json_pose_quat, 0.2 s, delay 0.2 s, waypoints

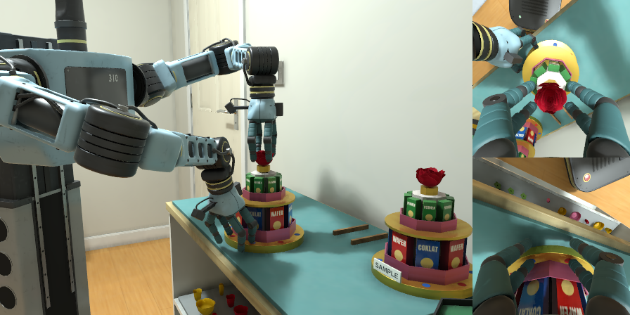R 382 112 40, 11 27 -96, -92 39 0, 54, tips 19 -35 131, 19 35 131, -19 36 131, -19 -36 131. L 423 207 227, 1 0 -100, -15 99 0, 46, tips 18 31 131, 19 -31 131, -19 -31 131, -19 31 131. Base. Camera 724 -736 398, -36 92 -18, 93 36 -2
{"right": {"position": [0.382, 0.112, 0.040], "rotation": [0.124, -0.548, 0.823, 0.083], "gripper": 0.054, "thumb": [0.019, -0.035, 0.131], "index": [0.019, 0.035, 0.131], "middle": [-0.019, 0.036, 0.131], "ring": [-0.019, -0.036, 0.131]}, "left": {"position": [0.423, 0.207, 0.227], "rotation": [0.004, -0.076, 0.997, -0.001], "gripper": 0.046, "thumb": [0.018, 0.031, 0.131], "index": [0.019, -0.031, 0.131], "middle": [-0.019, -0.031, 0.131], "ring": [-0.019, 0.031, 0.131]}, "base": [0.000, 0.000, 0.000]}

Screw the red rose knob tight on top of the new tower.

{"right": {"position": [0.383, 0.112, 0.037], "rotation": [0.126, -0.544, 0.826, 0.081], "thumb": [0.019, -0.036, 0.131], "ring": [-0.019, -0.039, 0.131]}, "left": {"position": [0.423, 0.207, 0.226], "rotation": [0.004, -0.185, 0.983, -0.001], "gripper": 0.031, "thumb": [0.018, 0.023, 0.131], "index": [0.019, -0.023, 0.131], "middle": [-0.019, -0.023, 0.131], "ring": [-0.019, 0.023, 0.131]}}
